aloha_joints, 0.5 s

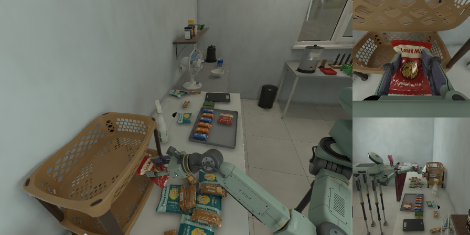R joints -69 94 70 96 115 50 -34, 923 187 1096, 91 -3 -41, -3 -100 2, 50. Torso joints 618. Base. Camera 694 570 1627, 24 -79 -56, -97 -24 -7
[-1.211, 1.644, 1.226, 1.670, 2.009, 0.872, -0.588, 0.42, 0.618, 0.000, 0.000, 0.000]

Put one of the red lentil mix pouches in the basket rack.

[-1.077, 1.619, 1.268, 1.508, 2.133, 0.725, -0.508, 0.41, 0.618, 0.000, 0.000, 0.000]
